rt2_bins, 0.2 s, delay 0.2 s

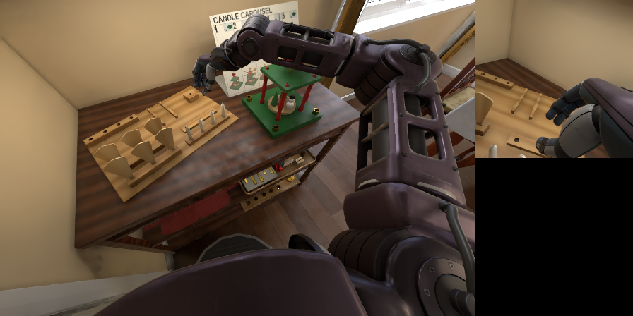R 558 -6 202, -6 44 -90, 89 43 15, 24, tips 13 21 104, 18 57 105, 4 58 105, -11 58 102, -23 60 92. Base. Camera 120 -17 484, 53 -12 -84, -22 -98 0

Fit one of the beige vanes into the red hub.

0 111 163 115 147 142 146 178 128 128 128 128 128 128 128 128 128 128 128 128 128 128 128 128 128 128
